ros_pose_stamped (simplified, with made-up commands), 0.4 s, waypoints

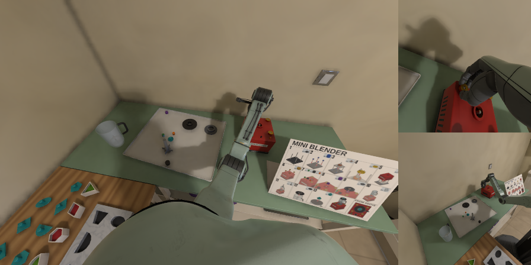R 491 -613 143, 0 0 -100, 55 -84 0, 13, tips 15 40 147, 31 71 149, 6 75 150, -14 52 68. Base. Head -29 49. Camera 99 -37 713, 57 -31 -76, -48 -88 0
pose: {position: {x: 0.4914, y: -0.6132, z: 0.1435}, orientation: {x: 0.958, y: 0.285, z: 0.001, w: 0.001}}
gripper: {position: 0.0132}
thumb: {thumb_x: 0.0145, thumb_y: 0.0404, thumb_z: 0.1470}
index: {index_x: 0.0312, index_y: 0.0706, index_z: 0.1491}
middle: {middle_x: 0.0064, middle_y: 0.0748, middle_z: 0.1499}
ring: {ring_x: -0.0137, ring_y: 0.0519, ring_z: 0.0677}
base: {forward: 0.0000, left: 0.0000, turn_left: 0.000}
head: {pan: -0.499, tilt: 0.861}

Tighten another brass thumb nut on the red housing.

pose: {position: {x: 0.4894, y: -0.6146, z: 0.1442}, orientation: {x: 0.960, y: 0.282, z: -0.001, w: 0.000}}
gripper: {position: 0.0167}
thumb: {thumb_x: 0.0145, thumb_y: 0.0383, thumb_z: 0.1465}
index: {index_x: 0.0316, index_y: 0.0724, index_z: 0.1487}
middle: {middle_x: 0.0066, middle_y: 0.0772, middle_z: 0.1495}
ring: {ring_x: -0.0137, ring_y: 0.0520, ring_z: 0.0677}
